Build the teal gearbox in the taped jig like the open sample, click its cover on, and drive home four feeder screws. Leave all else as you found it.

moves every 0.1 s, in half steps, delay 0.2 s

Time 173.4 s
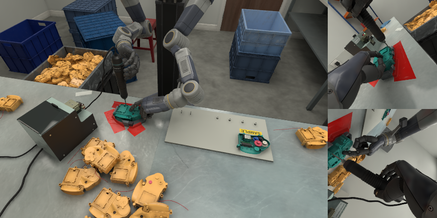C546 R460607401462509408592504462034t519522625i522572626m504571625r487571622l473568609e471619530 L481650386463593501593537497000t532422595i529390621m505460564r490463559l478463554e515602455

R488460496t498511498
R474460491
R461460486 Li498513503
R449466482i499494499
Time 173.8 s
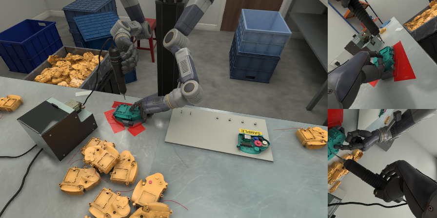C546 R459599401462509408592503462036t519522625i522572626m504572626r487571622l473567609e469620526 L481650386463593501593537497000t532422595i529390621m505460564r490463559l478463554e515602455

R443472481
R438472478500500500500 Li499513504
R432468472 Li499514504
R429468472500500500500
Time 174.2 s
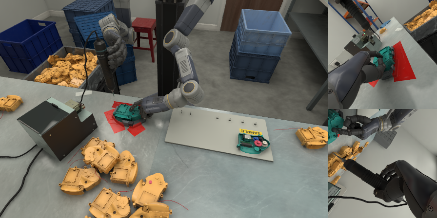C546 R449592397462509408592504462036t519522625i521573626m504572626r487571622l473567609e443623518 L481650386463593501593537497000t532422595i528390621m505460564r490463559l478463554e515602455

R432470472 Li499513504
R440476476
R447482481t497510498
R458494485
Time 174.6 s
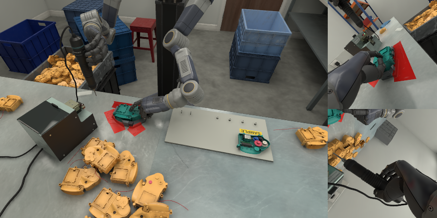C546 R433586390462510408592504462036t519522625i521573626m504572626r487571622l473567609e419617511 L481650386463593501593537497000t532422595i529391621m505460564r490463559l478463554e515602455

R470508489 Li499512504
R485516496
R497514500
R503510500
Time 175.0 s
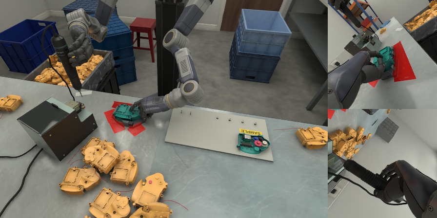C546 R423585387462510408592504462036t518521625i521573626m504572626r487571622l473567609e411613509 L481650386463593501593537497000t532422595i529391621m505460564r490463559l478463554e515602455

hold
hold
hold
hold
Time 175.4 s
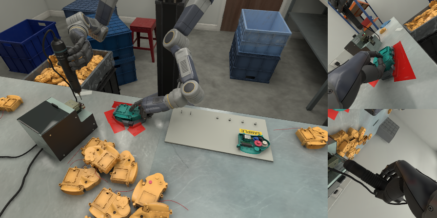C546 R423587386462509408592504462036t518521625i521573626m504572626r487571622l473567609e411613510 L481650386463593501593537497000t532422595i529390621m505460564r490463559l478463554e515602455

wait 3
Rt497509498i500496499l500504500
hold
Rl500504500
Rl500504500
Rl500504500
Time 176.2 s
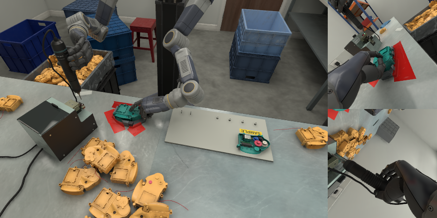C546 R423587386462509408592504462037t518521625i521573626m504572626r487571622l473570609e411613510 L481650386463593501593537497000t532422595i529390621m505460564r490463559l478463554e515602455

Rt498510499
Ri500496500l500503500
hold
hold
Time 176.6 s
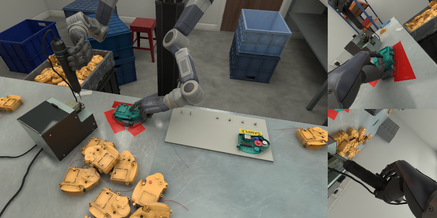C546 R423587386462509408592504462037t518520625i521573626m504572626r487571622l473574609e411613510 L481650386463593501593537497000t532422595i529390621m505460564r490463559l478463554e515602455

Li499512503
hold
hold
R502506499504500502500
R500516497507500503500
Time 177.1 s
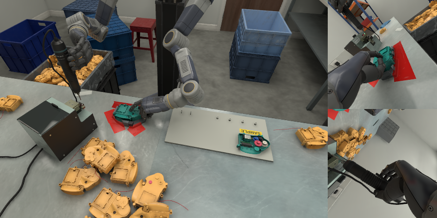C546 R423587386462509408592504462038t518521625i521574626m504572626r487571622l473576609e411613510 L481650386463593501593537497000t532422595i529390621m505460564r490463559l478463554e515602455

R500518497
R502516499 Li499512504
R501508502
R501502502
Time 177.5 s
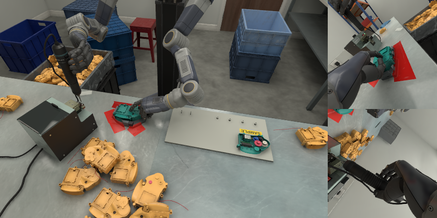C546 R423590386462512408592506462038t518521625i521574626m504572626r487571622l473576609e411613510 L481650386463593501593537497000t532422595i529390621m505460564r490463559l478463554e515602455

hold
hold
R501500502
R500502500
R500504500
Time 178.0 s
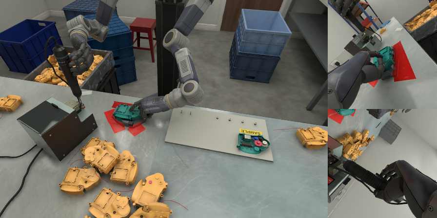C546 R423591386462512408592506462038t518521625i521574626m504572626r487571622l473576609e412613511 L481650386463593501593537497000t532422595i529390621m505460564r490463559l478463554e515602455

R501506502501500502500
R501504502
hold
R500496500
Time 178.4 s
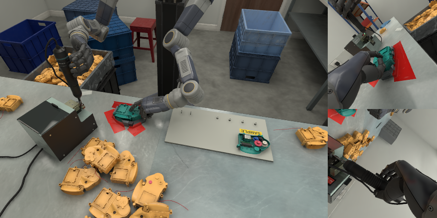C546 R423593386462512408592506462038t518521625i521574626m504572626r487571622l473576609e412613511 L481650386463593501593537497000t532422595i529390621m505460564r490463559l478463554e515602455

R500490500
R501484502
R503480500
R503480500
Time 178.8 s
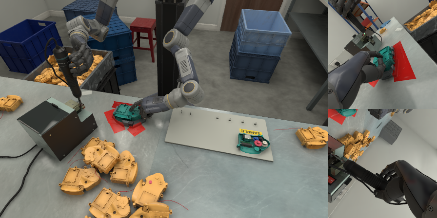C546 R422592386461512409592506462038t518521625i521574626m504572626r487571622l473576609e411613511 L481650386463593501593537497000t532422595i529390621m505460564r490463559l478463554e515602455

R501478502
R507474503
R514474502
R529488504
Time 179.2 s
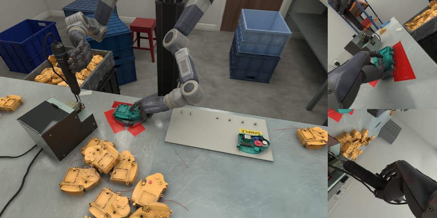C546 R422588386461512409592507462038t518521625i521574626m504572626r487571622l473576609e410612509 L481650386463593501593537497000t532422595i529390621m505460564r490463559l478463554e515602455

R548504506
R565520506
R573530507498500501500
R573536507
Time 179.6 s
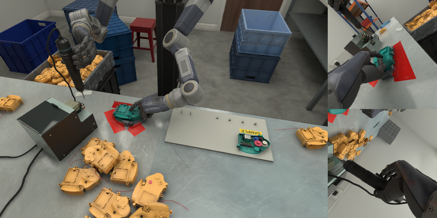C546 R428586386461512409592506462038t518521625i521574626m504572626r487571622l473576609e412613507 L481650386463593501593537497000t532422595i529390621m505460564r490463559l478463554e515602455

R569536508
R559538508
R545538505
R529538504
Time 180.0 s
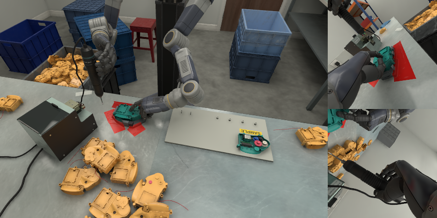C546 R444594387461511409592507462038t518521625i521574626m504572626r487571622l473576609e426620509 L481650386463593501593537497000t532422595i529390621m505460564r490463559l478463554e515602455

R514534502
R503526500
R500518503
hold
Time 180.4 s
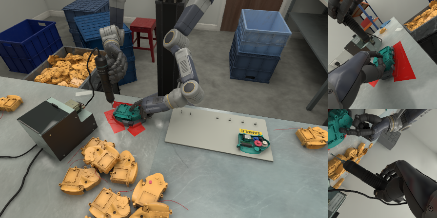C546 R451602388461511409592507462038t518521625i521574626m504572626r487571622l473576609e434622513 L481650386463593501593537497000t532422595i529390621m505460564r490463559l478463554e515602455

hold
hold
hold
R500500500
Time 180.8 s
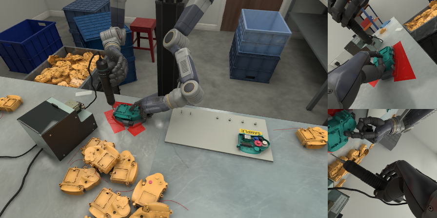C546 R451604388461511408592507462038t518521625i521574626m504572626r487571622l473576609e436622515 L481650386463593501593537497000t532422595i529390621m505460564r490463559l478463554e515602455

R500504500
R501508502 Li500513504
R501508502
R501508502
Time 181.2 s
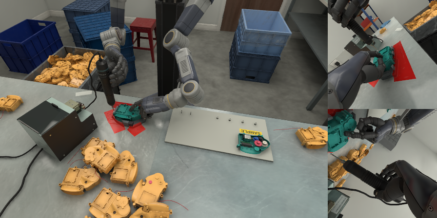C546 R451605388461511408592507462038t518521625i521574626m504572626r487571622l473576609e436622515 L481650386463593501593537497000t532422595i529390621m505460564r490463559l478463554e515602455

R501508502 Li499513504
R501508502
R498506501
R498504501
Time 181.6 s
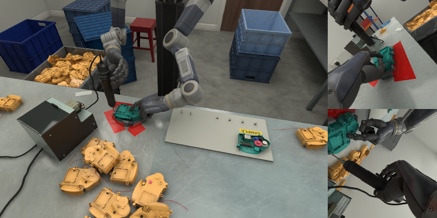C546 R451607388461511408592507462038t518521625i521574626m504572626r487571622l473576609e437623516 L481650386463593501593537497000t532422595i529390621m505460564r490463559l478463554e515602455

R501500502
hold
R501500502
Rt498507498i500493498r500499500l499497500
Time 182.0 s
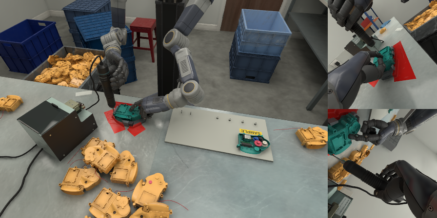C546 R451608388461511408592507462038t517521625i521574626m504572626r487571622l473576609e437623516 L481650386463593501593537497000t532422595i529390621m505460564r490463559l478463554e515602455

R500506503t499518496i499487497m500495498r500498499l499491500
R498512501t500528492i499483496m500492498r500496499
R498514501t502531490i499483496m501492497
R498514501
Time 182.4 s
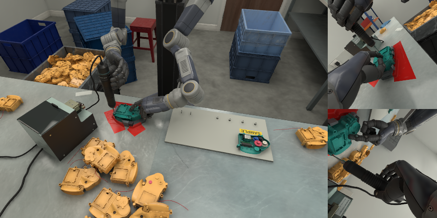C546 R451608388461511408592506462036t517521625i521572626m504572625r487571622l472573610e438623516 L481650386463593501593537497000t532422595i529390621m505460564r490463559l478463554e515602455

R498514501r501496499l501497499
Rm500493498r501495499 Li499513503
hold
hold
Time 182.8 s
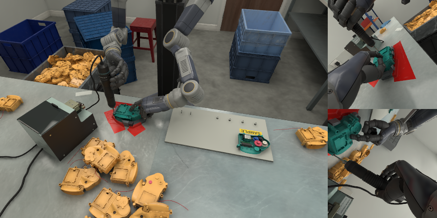C546 R450609388461510408592506462032t515523624i520570625m504570625r487571621l471569609e438623517 L481650386463593501593537497000t532422595i529390621m505460564r490463559l478463554e515602455

Li499513504
Rt505529490l501499500 Li499514504
hold
Li499513504
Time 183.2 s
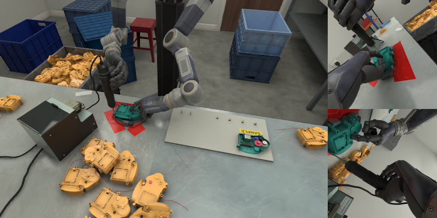C546 R450609388461510408592506462032t515523624i520570625m504570625r487570621l471568609e438623517 L481650386463593501593537497000t532422595i529390621m505460564r490463559l478463554e515602455

hold
hold
Rt506529491
hold
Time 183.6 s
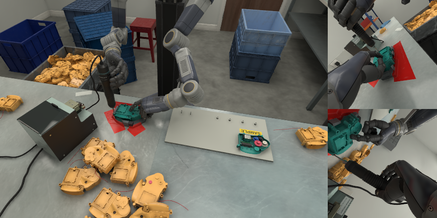C546 R450609388461510408592506462032t515523624i520570625m504570625r487570621l471568609e438623517 L481650386463593501593537497000t532422595i528390621m505460564r490463559l478463554e515602455

hold
hold
Li500513504
hold
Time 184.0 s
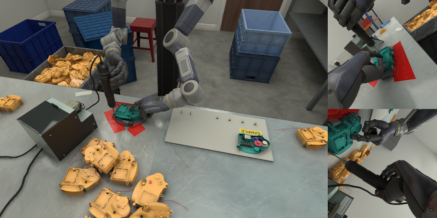C546 R450609388461510408592506462032t515523624i520570625m504570625r487570621l471568609e438623517 L481650386463593501593537497000t532422595i528390621m505460564r490463559l478463554e515602455

hold
Rt507530490i501486496
hold
hold
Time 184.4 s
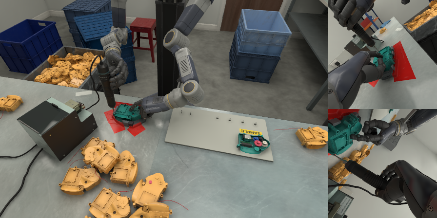C546 R450609388461510408592506462032t515523624i520570625m504570625r487570621l471568609e438623517 L481650386463593501593537497000t532422595i529390621m505460564r490463559l478463554e515602455

hold
hold
hold
hold
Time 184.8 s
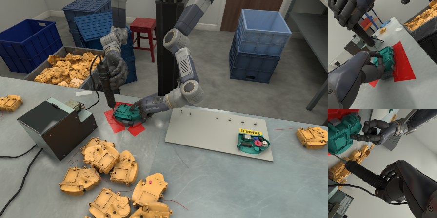C546 R450609388461510408592506462032t516523624i520570625m504570625r487570621l471568609e438623517 L481650386463593501593537497000t532422595i529390621m505460564r490463559l478463554e515602455

hold
hold
hold
Rt508530490r500495499
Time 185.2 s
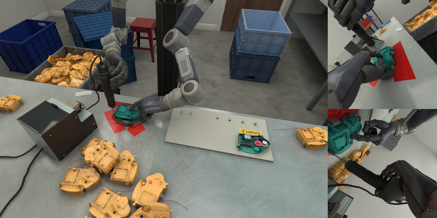C546 R450609388461510408592506462032t516523624i520570625m504570625r487570621l471568609e438623517 L481650386463593501593537497000t532422595i529390621m505460564r490463559l478463554e515602455

hold
hold
hold
hold
